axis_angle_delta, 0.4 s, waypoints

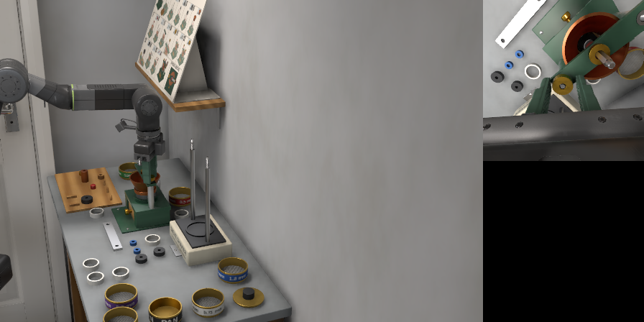R 286 -541 168, 0 0 -100, 100 -4 0, 35. Base. Camera -1303 -1129 989, 89 18 -42, 21 -98 2

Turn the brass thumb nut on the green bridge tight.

position: 0.0 0.0 0.0; rotation: 0.19 0.08 -0.98 0.4; gripper: 3.0
base: 0.0 0.0 0.0
